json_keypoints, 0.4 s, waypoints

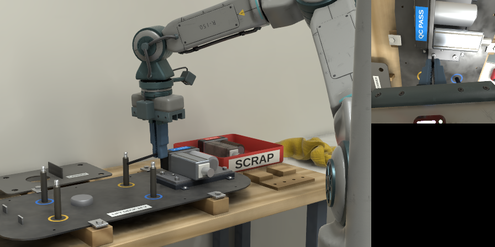R 597 48 898, 1 -6 -100, -96 -29 0, 4. Camera -496 608 1192, 85 -49 -19, -49 -87 0
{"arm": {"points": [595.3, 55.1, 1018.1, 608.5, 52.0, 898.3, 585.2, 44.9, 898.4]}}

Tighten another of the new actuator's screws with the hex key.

{"arm": {"points": [594.2, 45.9, 1014.5, 602.0, 53.3, 894.6, 589.8, 37.4, 894.5]}}
